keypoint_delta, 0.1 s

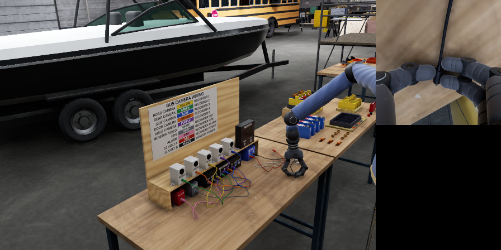R 606 1008 1724, 8 99 -15, 100 -7 4, 7, tips 0 -16 158, 15 13 160, -15 14 160. Base. Camera 1012, -2 35 94, 100 5 0

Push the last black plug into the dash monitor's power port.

R500500500506500501493501501t500505496i500495497m500494497 B500500500
